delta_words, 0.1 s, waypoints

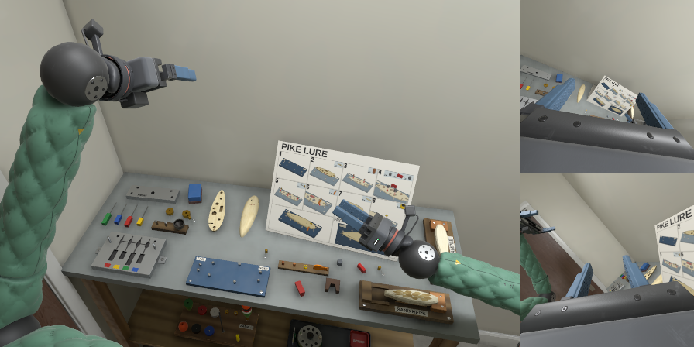R 179 726 659, -79 -24 56, 40 48 78, 55. L -194 378 669, 36 52 78, 92 -36 -18, 110. Base. Camera 1879, -2 68 74, 100 3 0

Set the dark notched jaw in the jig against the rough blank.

R left 26 down 12 away 21 tipnear 11 cw 10 tipleft 2 L up 1 near 1 tipaway 0 B499500500
